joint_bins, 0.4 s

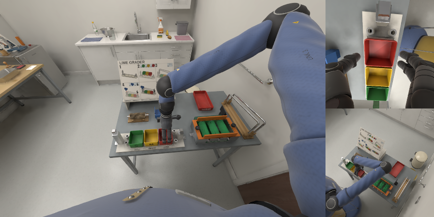R joints 105 14 -116 129 -64 -3 10, 503 25 109, 0 0 -100, -98 -19 0, 106, tips 0 -65 177, 15 63 178, -15 63 178. Torso joints 729. Base. Head 6 48. Camera 135 4 743, 67 7 -74, 10 -100 0

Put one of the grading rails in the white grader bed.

133 132 131 131 127 133 124 159 128 135 128 128 122 128 128 122 128 128 128 128 128 128 128
